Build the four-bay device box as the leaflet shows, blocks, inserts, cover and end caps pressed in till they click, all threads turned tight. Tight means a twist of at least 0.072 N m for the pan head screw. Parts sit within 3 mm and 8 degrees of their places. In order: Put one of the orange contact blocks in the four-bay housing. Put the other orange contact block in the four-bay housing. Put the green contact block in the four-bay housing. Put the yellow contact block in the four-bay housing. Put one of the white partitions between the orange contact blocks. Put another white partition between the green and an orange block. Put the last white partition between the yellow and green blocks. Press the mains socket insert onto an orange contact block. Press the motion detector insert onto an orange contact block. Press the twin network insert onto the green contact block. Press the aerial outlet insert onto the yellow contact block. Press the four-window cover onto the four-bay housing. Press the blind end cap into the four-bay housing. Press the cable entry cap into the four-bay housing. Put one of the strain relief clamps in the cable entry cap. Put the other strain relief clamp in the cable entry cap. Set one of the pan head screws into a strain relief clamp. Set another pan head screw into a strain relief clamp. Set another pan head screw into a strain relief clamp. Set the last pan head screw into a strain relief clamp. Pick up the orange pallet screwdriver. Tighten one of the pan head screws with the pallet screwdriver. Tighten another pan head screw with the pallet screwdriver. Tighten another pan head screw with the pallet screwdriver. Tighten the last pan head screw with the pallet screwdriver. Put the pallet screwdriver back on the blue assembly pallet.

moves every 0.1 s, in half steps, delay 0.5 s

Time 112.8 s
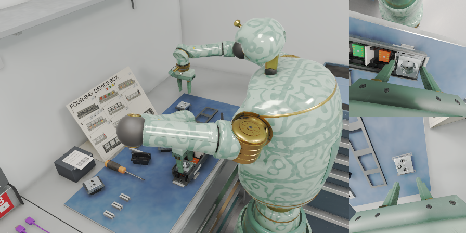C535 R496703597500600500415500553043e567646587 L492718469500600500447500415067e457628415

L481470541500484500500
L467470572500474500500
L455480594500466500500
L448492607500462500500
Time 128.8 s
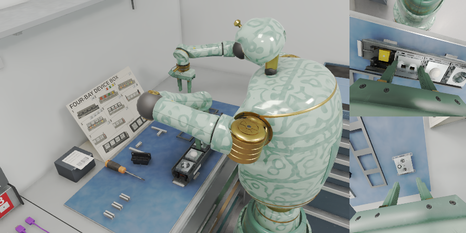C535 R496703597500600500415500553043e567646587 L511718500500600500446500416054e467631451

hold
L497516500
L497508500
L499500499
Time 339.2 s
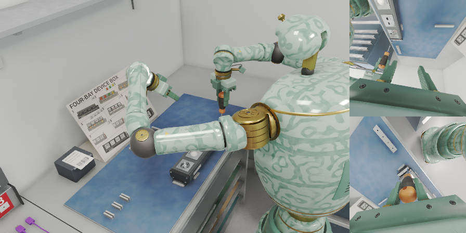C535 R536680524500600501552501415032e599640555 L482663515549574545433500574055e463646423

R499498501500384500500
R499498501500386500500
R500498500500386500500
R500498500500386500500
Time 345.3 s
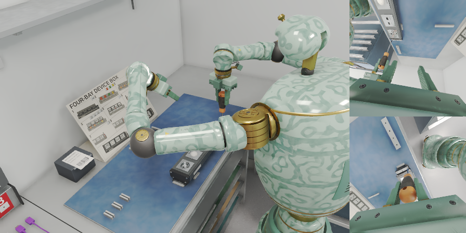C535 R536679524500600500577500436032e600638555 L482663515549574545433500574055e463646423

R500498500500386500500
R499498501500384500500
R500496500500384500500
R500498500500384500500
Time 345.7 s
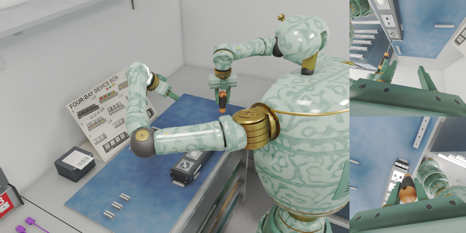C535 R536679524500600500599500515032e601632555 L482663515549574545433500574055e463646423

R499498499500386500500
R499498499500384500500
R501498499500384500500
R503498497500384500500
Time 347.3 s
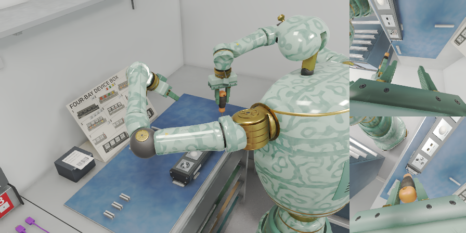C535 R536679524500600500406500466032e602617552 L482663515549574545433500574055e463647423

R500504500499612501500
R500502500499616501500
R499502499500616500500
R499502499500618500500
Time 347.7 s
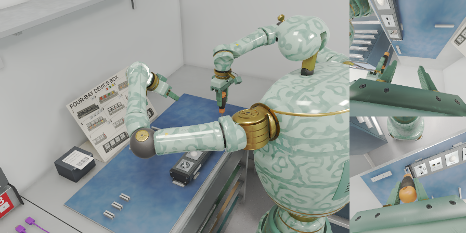C535 R536680523501600500434501425032e601616551 L482663515549574545433500574055e463647423

R500502500500616500500
R501502501499616501500
R504502501499616501500
R501502499500618500500e501524507
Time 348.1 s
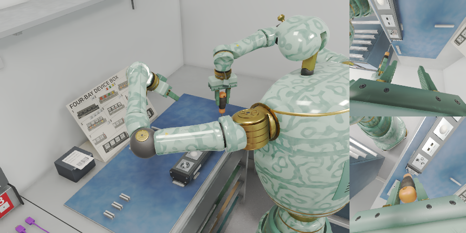C535 R536680524500600500401500486032e601619552 L482663515549574545433500574055e463647423

R501502499500618500500
R500502500499618499500
R503502503497616500500
R506502500499616501500
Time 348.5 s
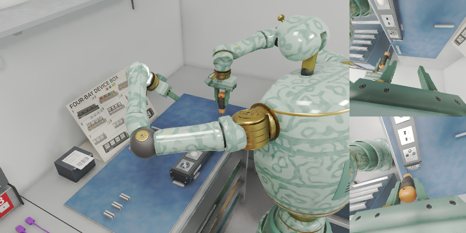C535 R535680524500600500423500564032e601621553 L482663515549574545433500574055e463647423

R507502499499618501500
R501502499499618499500
R501502496499616499500
R503502497499616499500e497532503
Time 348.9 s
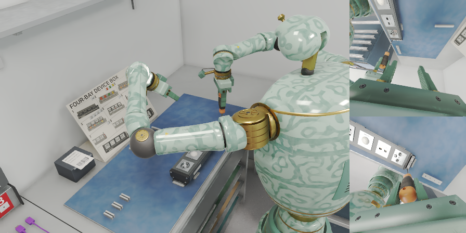C535 R535680524500600501497499600032e601625554 L482663515549574545433500574055e463646423

R504502499497616500500
R506502500496616501500
R503502497497616500500
R503502497497616500500
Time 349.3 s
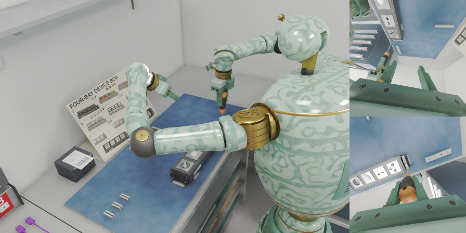C535 R536680524499600501572500569032e601629555 L482663515549574545433500574055e463646423

R503502497497616500500
R503502497497610500500
R503502497497570500500
R500502497499528499500
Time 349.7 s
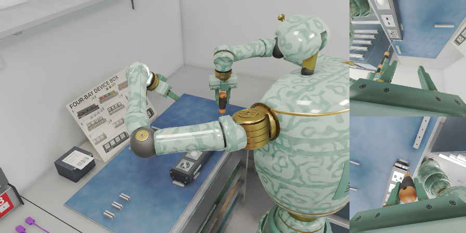C535 R536680524499600501600501492032e601635555 L482663515549574545433500574055e463646423

hold
hold
R500496497
R503490500497492500500
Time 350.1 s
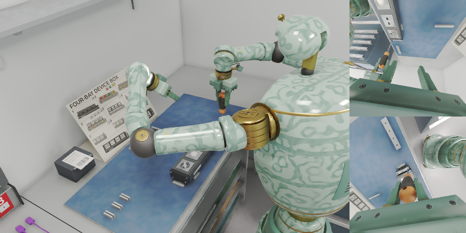C535 R536680524500600501563501422032e600640555 L482663515549574545433500574055e463646423

R503490500497454500500
R501494499500412500500e504482501
R499498501500390500500
R500498500500386500500
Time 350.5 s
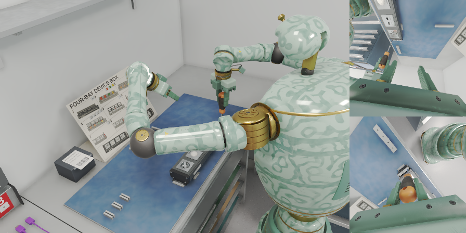C535 R536680524500600501553501415032e599640555 L482663515549574545433500574055e463646423

R499498501500386500500
R501498499501384501500
R501498499501386501500
R499498501500384500500
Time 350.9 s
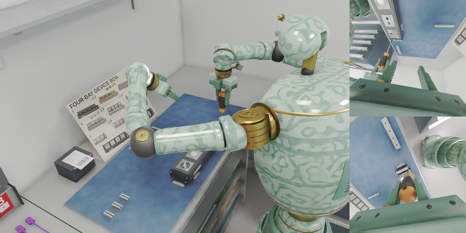C535 R536679524500600500570500429032e600638555 L482663515549574545433500574055e463646423

R500498500500384500500e500482497
R500498500500386500500
R500498500500386500500
R500498500500386500500
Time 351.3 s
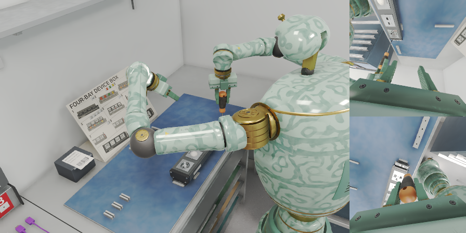C535 R536679524500600500599500514032e600632555 L482663515549574545433500574055e463646423

R499498499500386500500
R499498499500384500500
R500498497500384500500
R501498496500386500500e500490497
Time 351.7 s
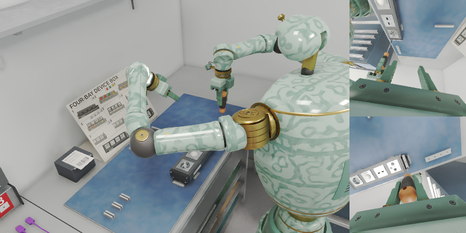C535 R536679524500600500555500583032e601628554 L482664515549574545433500574055e463646423

R501498499500384500500
R501498499500384500500
R501498499500384500500
R503498497500386500500
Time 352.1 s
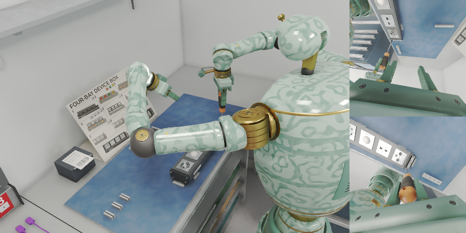C535 R535679524500600500475500597032e601623553 L482663515549574545433500574055e463646423

R501498499500386500500
R503498500500384500500
R503498500500384500500
R503500500500394500500
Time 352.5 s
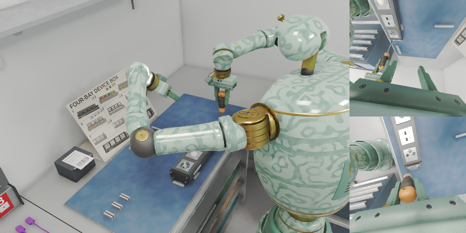C535 R535679524500600500411500546032e601620552 L482664515549574545433500574055e463647423

R501506499500432500500
R503510497501480501500
R500508500500542500500e499514504
R499504499500588500500e496518504
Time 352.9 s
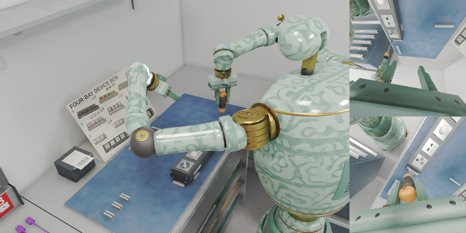C535 R536679524500600500403500475032e602617552 L482663515549574545433500574055e463647423

R499504499500612500500
R499502499500618500500
R501502501499618501500
R501502501499616501500
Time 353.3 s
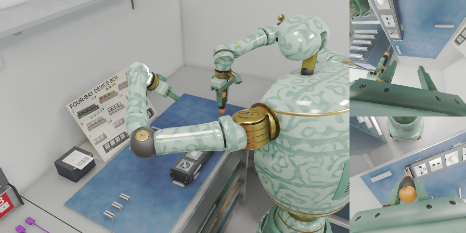C535 R536680524500600500434500425032e602616551 L482663515549574545433500574055e463647423

R501502501499616501500
R501502499500616500500
R501502499500616500500
R499502501499618499500e496526504
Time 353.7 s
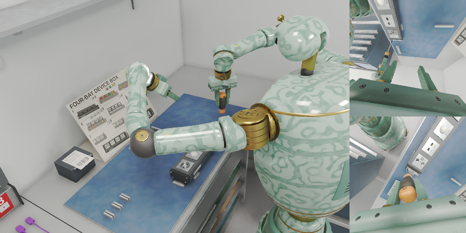C535 R535680523500600500403500476032e601619552 L482664515549574545433500574055e463647423

R503502503497618500500
R506502500499618501500
R503502497500616500500
R501502499499618499500
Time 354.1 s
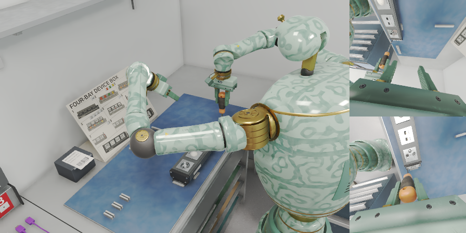C535 R535680524500600500423500564032e601621553 L482663515549574545433500574055e463647423

R503502500497618500500
R503502500497616500500
R504502499497616500500
R503502497499616499500
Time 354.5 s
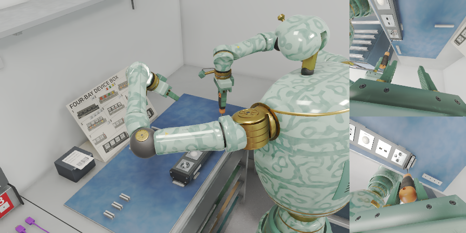C535 R536680524499600500496500600032e601626554 L482663515549574545433500574055e463646423

R504502499497616500500e497534503
R503502497497616500500
R503502497497618500500
R503502497497616500500
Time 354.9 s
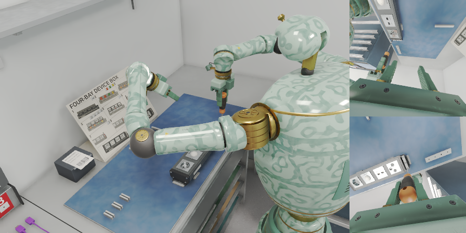C535 R536680524500600501572500569032e601629555 L482663515549574545433500574055e463646423

R503502497497616500500
R503502497497610500500
R503502497497572500500
hold
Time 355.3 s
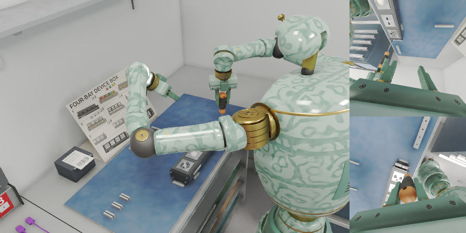C535 R536680524500600501600500493032e600635555 L482663515549574545433500574055e463646423

hold
R500502497499500499500
hold
hold
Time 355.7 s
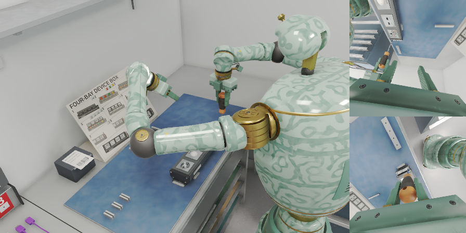C535 R536680524500600501563501423032e600640555 L482663515549574545433500574055e463646423

R501496499
R503490500497492500500
R500490497499454499500
R501494499500412500500
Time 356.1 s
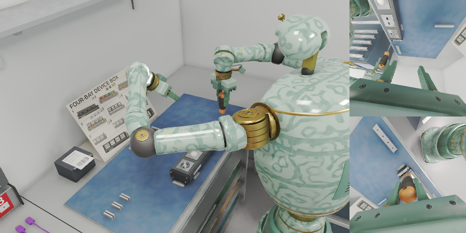C535 R536680524500600501553501415032e600641555 L482663515549574545433500574055e463646423

R500498500500390500500e504478501
R501498501500386500500
R500498503500384500500
R499498501500386500500
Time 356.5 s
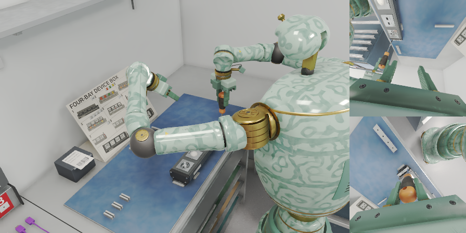C535 R536680524500600500555500416032e600640555 L482664515549574545433500574055e463646423

R499498501500384500500
R501498499501384501500
R499498499500386500500e506484500
R500498497500386500500
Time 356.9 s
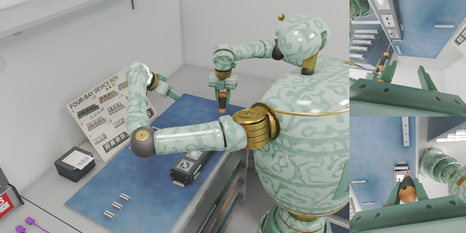C535 R536679524500600500596500473032e600635555 L482663515549574545433500574055e463646423

R500498500500386500500
R500498500500384500500
R500498500500384500500
R500498497500384500500
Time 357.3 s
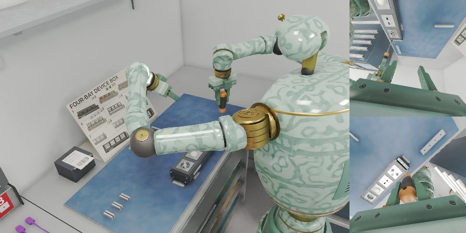C535 R536679524500600500584500554032e601629555 L482663515549574545433500574055e463646423

R500498497500386500500
R500498497500384500500
R501498499500386500500e500490497
R501498499500386500500
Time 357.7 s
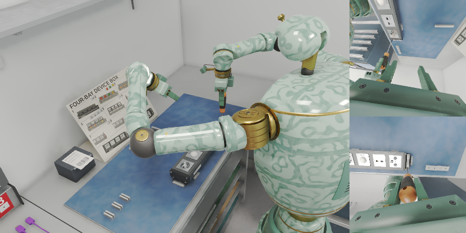C535 R536679524500600500517500598032e601625554 L482663515549574545433500574055e463646423

R501498499500384500500
R501498499500384500500
R501498499500384500500
R503498497501384499500
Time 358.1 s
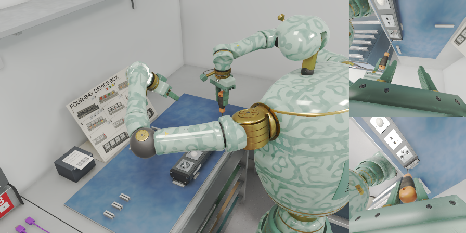C535 R535679524500600500446500584032e601621553 L482663515549574545433500574055e463646423

R503498500500384500500
R503500500500394500500
R503506500500432500500
R501510499500480500500
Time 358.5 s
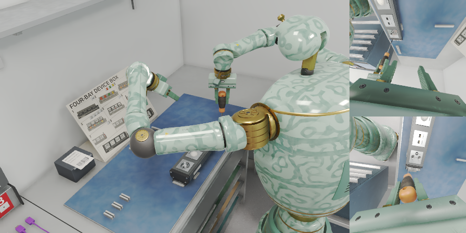C535 R535679524500600500400500507032e601619552 L482663515549574545433500574055e463647423

R499508499500542500500e499514504
R499504499500590500500e497520506
R499504499500614500500
R500502500499616501500
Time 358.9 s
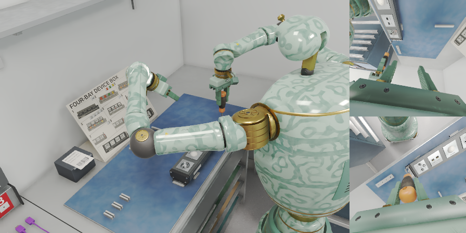C535 R536679524500600500427500432032e602616551 L482663515549574545433500574055e463647423

R501502501499616501500
R501502501499616501500
R500502500500618500500
R501502499500616500500
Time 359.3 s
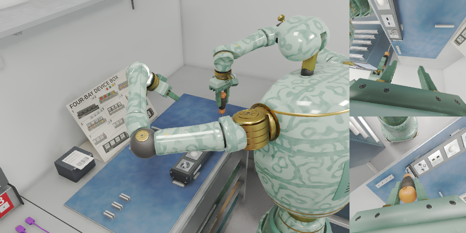C535 R536680523500600500415500448032e601618552 L482664515549574545433500574055e463647423

R501502499500616500500
R501502499500618500500
R503502503497618500500e501524507
R503502503497618500500
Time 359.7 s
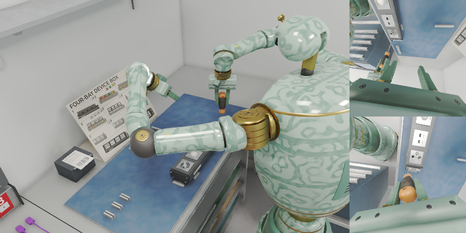C535 R535680524500600500404500528032e601621553 L482663515549574545433500574055e463647423

R504502501497616500500
R503502497500616500500
R501502499499618499500
R501502499499616499500e497528503
